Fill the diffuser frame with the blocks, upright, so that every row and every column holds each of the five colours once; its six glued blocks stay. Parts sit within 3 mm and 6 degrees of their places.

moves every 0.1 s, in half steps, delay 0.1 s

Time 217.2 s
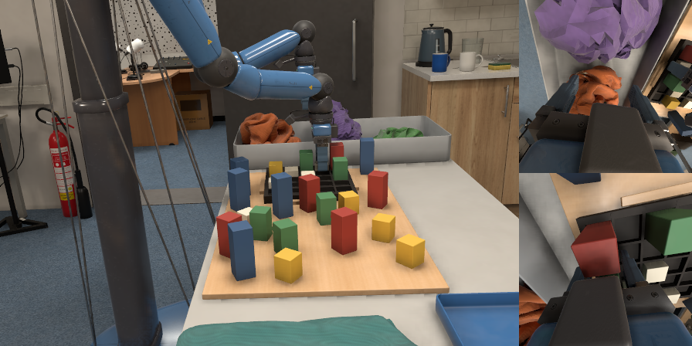C518 R539609587500600500495500400055e472529548 L535575646500600500495500400094e458538637

R500444500
R495418494
R484406481500496500500
R473414460500488500500
R457434436498482501500
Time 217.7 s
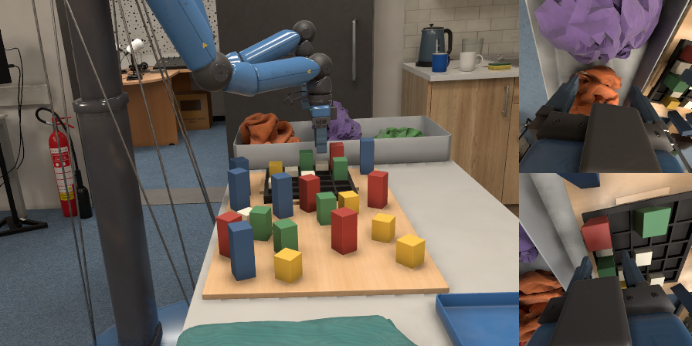C518 R538592585501600500496500400055e468531545 L535575646500600500495500400094e458538637

R445454420499480503500
R439468411499478503500
R436478409498474501500
R436486409498474501500
R436490409498476501500
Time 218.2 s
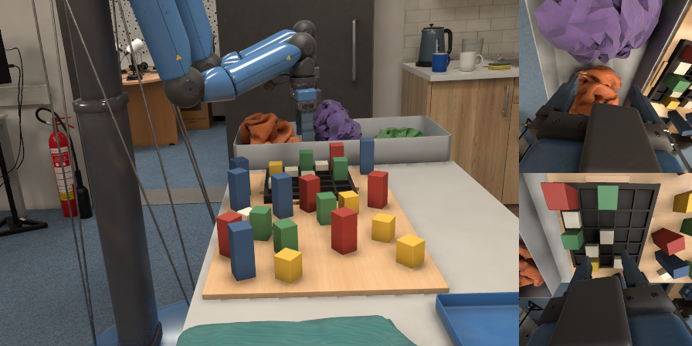C518 R523580564501600501517500401055e451538533 L534575646500600500495500400094e458538637

R436494409498474501500
R437498408499474503500
R437502406499476503500
R435508407498476501500
R436516409498474501500
